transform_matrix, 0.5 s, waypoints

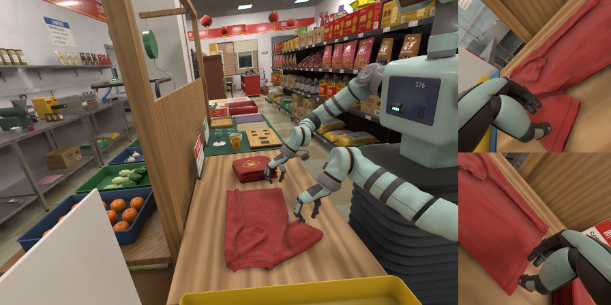R 489 -108 875, 1 0 -100, 100 -5 1, 24, tips 12 21 104, 17 58 106, 3 58 105. L 449 136 881, 0 0 -100, -99 -13 0, 24, tips 13 -21 104, 18 -58 105, 3 -58 105. Base. Camera 664 670 1333, 0 -93 -37, -99 4 -10
right matrix: 0.046 0.999 0.008 0.489 0.999 -0.046 -0.001 -0.108 -0.001 0.008 -1.000 0.875; gripper: 0.024; thumb: 0.012 0.021 0.104; index: 0.017 0.058 0.106; middle: 0.003 0.058 0.105
left matrix: 0.125 -0.992 -0.002 0.449 -0.992 -0.125 -0.004 0.136 0.004 0.003 -1.000 0.881; gripper: 0.024; thumb: 0.013 -0.021 0.104; index: 0.018 -0.058 0.105; middle: 0.003 -0.058 0.105
base: 0.000 0.000 0.000

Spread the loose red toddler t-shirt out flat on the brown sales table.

right matrix: 0.064 0.998 0.006 0.486 0.998 -0.064 -0.002 -0.106 -0.002 0.006 -1.000 0.854; gripper: 0.025; index: 0.017 0.058 0.105; middle: 0.003 0.059 0.105
left matrix: 0.497 -0.868 0.000 0.446 -0.868 -0.497 0.000 0.134 0.000 0.000 -1.000 0.854; index: 0.017 -0.058 0.105
